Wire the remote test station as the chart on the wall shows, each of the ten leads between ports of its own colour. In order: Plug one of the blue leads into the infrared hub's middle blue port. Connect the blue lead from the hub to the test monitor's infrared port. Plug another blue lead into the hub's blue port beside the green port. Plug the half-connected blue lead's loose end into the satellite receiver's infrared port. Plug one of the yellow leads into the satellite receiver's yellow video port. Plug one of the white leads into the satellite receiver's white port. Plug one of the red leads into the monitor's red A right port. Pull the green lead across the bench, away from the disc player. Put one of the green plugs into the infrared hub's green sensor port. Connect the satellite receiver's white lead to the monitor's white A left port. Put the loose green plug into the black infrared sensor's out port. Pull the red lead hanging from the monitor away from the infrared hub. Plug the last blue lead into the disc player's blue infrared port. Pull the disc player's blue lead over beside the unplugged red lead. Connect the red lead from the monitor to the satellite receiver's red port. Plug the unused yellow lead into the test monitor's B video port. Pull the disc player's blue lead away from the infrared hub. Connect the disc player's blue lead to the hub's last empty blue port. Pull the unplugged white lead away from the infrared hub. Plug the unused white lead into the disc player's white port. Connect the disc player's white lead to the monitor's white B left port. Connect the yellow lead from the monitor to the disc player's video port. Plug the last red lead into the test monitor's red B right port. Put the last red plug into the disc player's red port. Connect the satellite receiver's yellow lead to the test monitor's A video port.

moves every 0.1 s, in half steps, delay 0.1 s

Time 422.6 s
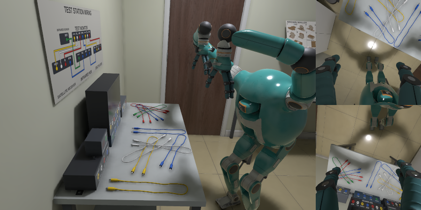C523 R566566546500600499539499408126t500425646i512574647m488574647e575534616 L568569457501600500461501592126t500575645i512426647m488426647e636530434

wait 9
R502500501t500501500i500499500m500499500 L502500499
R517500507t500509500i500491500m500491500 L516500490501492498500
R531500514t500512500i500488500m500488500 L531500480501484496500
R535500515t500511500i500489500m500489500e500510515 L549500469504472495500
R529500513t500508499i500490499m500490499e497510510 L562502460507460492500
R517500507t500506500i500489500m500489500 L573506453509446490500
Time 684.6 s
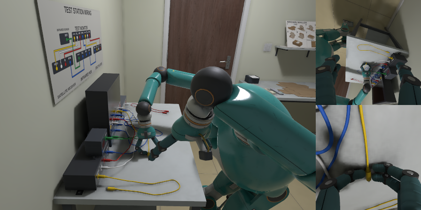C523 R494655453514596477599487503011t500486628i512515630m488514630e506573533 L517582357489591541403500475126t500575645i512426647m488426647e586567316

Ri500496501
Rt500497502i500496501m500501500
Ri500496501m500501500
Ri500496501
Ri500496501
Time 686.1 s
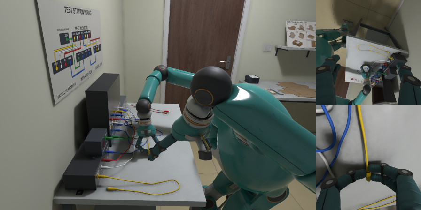C523 R494651453514596478599486503004t500488628i512508629m488511631e507571534 L517582357489591541403500475126t500575645i512426647m488426647e585567316

R500492500m500491496
Ri500493497
hold
R499498502500502500500
R500482515500504500500
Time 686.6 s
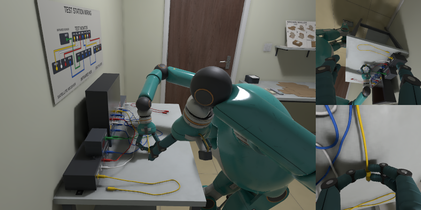C523 R494649453514596478599486503004t500488629i512507630m488510631e507570534 L517582357489591541403500475126t500575645i512426647m488426647e585567316

R501466532499508502500
R503458559501516504500e532464560
R504456585501522504500e547460579 Le500500500
R504462606501528504500e562468598
R506474619503534503500t500510495i500492496m500491495e572482601
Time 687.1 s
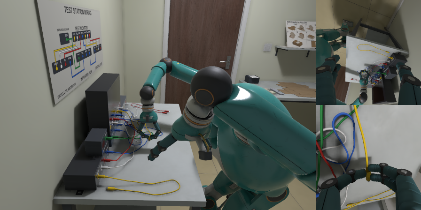C523 R495640469508597476599489489004t500487629i512507630m488510631e514562547 L517582357489591541403500475126t500575645i512426647m488426647e586566316

R505480623503538505500t500511493i500491495m500490494e583484598
R506492625503542505500t500512493m500489494e590492590
R504496625505544506500t500509494i500493496m500491495
R504496625507544506500t500510494m500490495
R504494625507546506500m500491495
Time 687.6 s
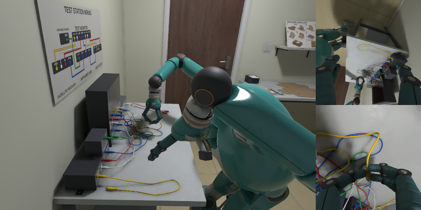C523 R496636504493597478587495451004t500488629i512507630m488510631e538559574 L517582357489591541403500475126t500575645i512426647m488426647e586567316

R505494623507548506500
R505494623507548504500i500492496m500490495
R502492624509548505500i500493496m500491495
R495492622509548505500
R481496618510548503500t500511493i500492495m500490494
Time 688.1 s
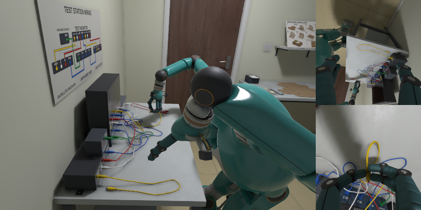C523 R496634539480598491556503417004t500488629i512507631m488510631e565563587 L517582357489591541403500475126t500575645i512426647m488426647e586567316

R455508608508546500500t500510494i500492496m500490495
R430522594508542500500
R414530585508538502500t500511493i500491495m500489494e438496483
R409534579508536502500t500513492i500490494m500488493e423496477
R412532570508532502500e422504474
